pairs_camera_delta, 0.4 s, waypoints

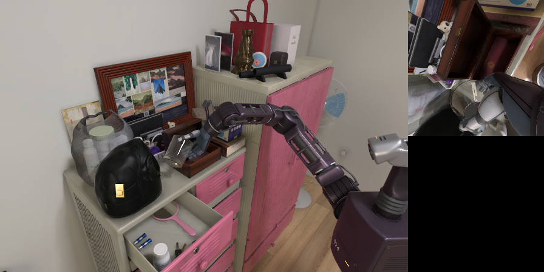R -79 34 870, -92 37 -11, 11 52 85, 73, tips 12 -1 105, 18 86 105, 3 83 105, -10 81 102, -23 81 89. Camera 1688, 1 -87 -49

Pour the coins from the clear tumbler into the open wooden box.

position x=-1 y=-3 z=+5 rotation rx=-12.4 ry=+12.3 rz=+7.0 grip=-14 thumb thumb_x=+2 thumb_y=+28 thumb_z=+1 index index_x=+0 index_y=-18 index_z=+3 middle middle_x=+0 middle_y=-18 middle_z=+0 ring ring_x=+0 ring_y=+0 ring_z=+0 little little_x=+0 little_y=+0 little_z=+0
